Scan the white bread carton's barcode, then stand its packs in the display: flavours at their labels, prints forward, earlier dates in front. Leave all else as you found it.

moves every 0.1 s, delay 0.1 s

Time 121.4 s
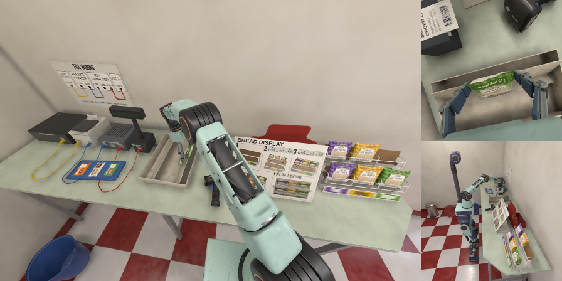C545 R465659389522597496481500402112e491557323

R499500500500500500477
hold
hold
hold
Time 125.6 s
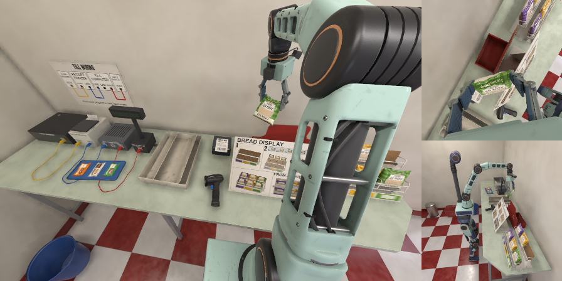C545 R566578389523597511558496418089e540513295

B500499500
B500496500
B500491500
B499487500
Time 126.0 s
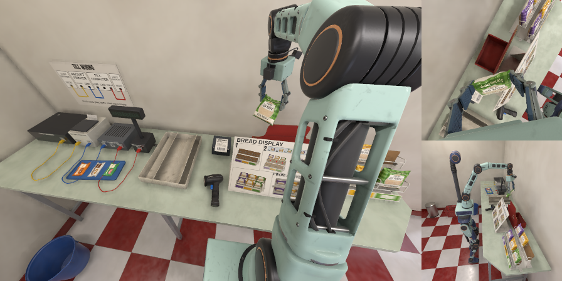C545 R566577389523597511558495418089e540513295

B499483500
B499479500
B499476500
B498473500
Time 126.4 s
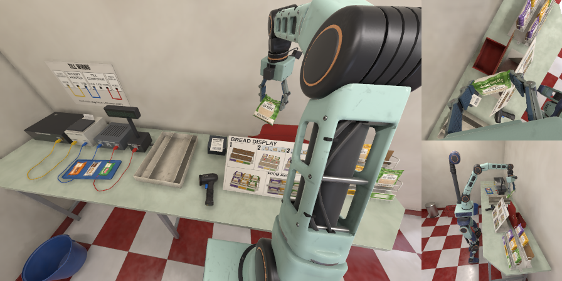C545 R566577389523597511558495418089e539513295

B498471501
B499468501
B499466500
B498464500
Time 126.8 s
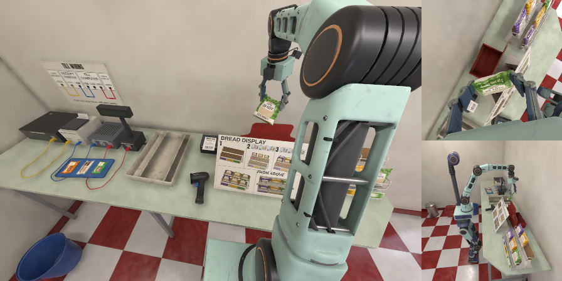C545 R566577389523597511558495418089e539513295

B498463500
B498462500
B498462500
B498462501
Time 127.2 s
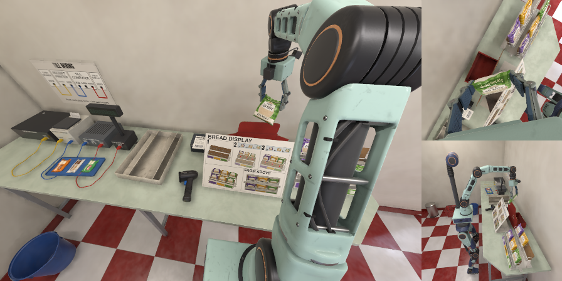C545 R566578389523597511558495418089e538513295

B498463501
B498463500
B498466500
B499467500
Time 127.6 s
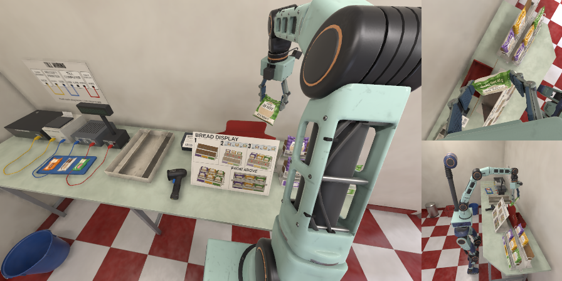C545 R566578389523597511558496418089e538513295

B499470500
B499473500
B499475501
B499478501
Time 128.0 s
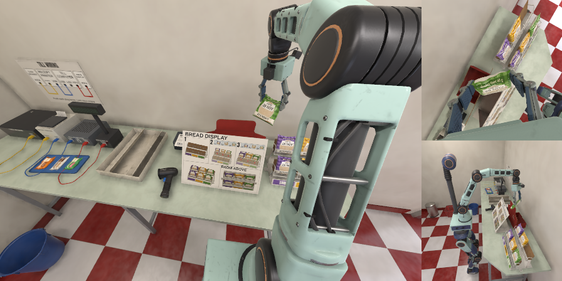C545 R566578389523597511558496418089e539513295

B499483500
B499487500
B499490500
B500494500
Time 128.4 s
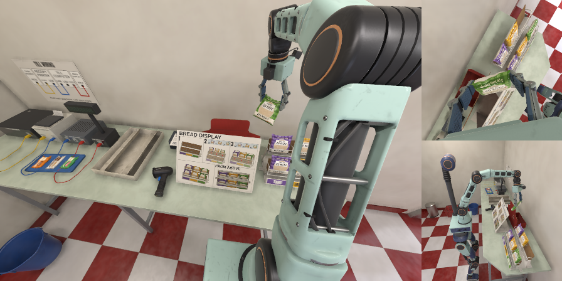C545 R566578389523597511558496418089e540513295

hold
hold
hold
hold
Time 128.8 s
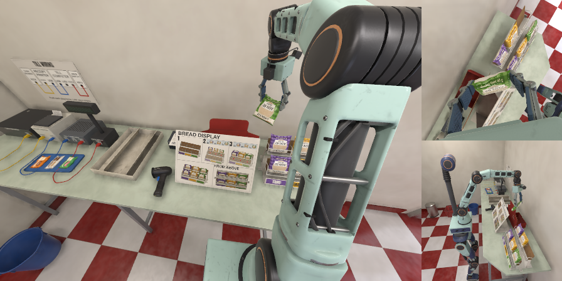C545 R566578389523597511558496418089e541513295

hold
hold
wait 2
R508502500500498500500
R518505499501496500500
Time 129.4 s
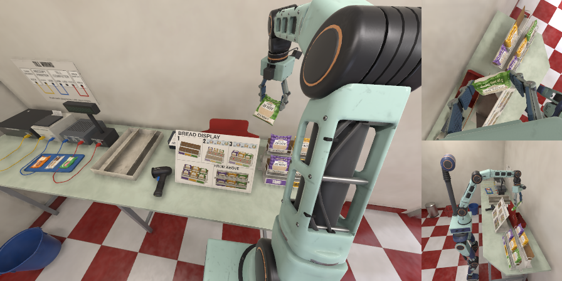C545 R566578389523597511558496419089e540513295

R533508499501492500500
R545511498501489500500
R556515499502487500500
R562517498503485500500
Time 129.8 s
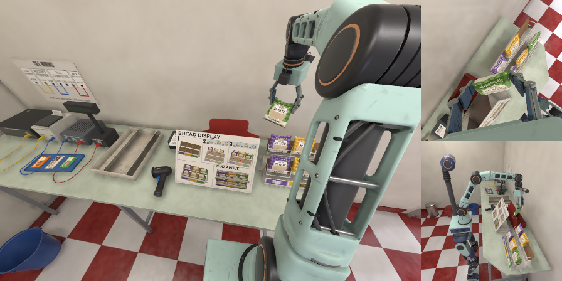C545 R582582389521597515568497427089e545512293

R564518498503484499500
R564517498502484499500
R564517499502484499500
R565518498503484499500
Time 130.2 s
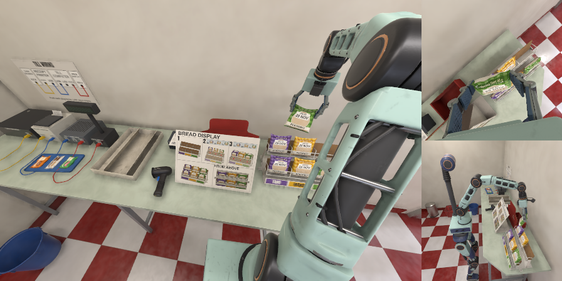C545 R610589388517596523584498445089e557515294

R565519497503484499500
R563521495503484499500
R561524494503484500500
R559526493503485500500
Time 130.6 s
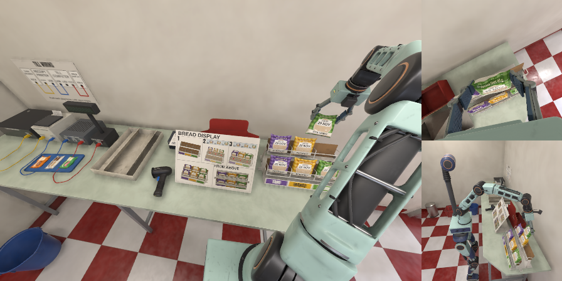C545 R638598386511595530595499467089e574524296

R548531495502488500500
R534533499502491499500
R517528502502495499500
R506521503
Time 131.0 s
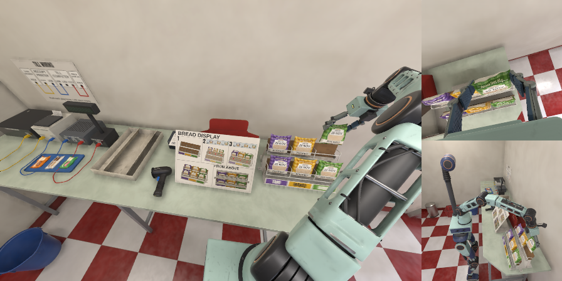C545 R657612384505594533599500484089e591539298

R500511502
hold
R500499500
hold
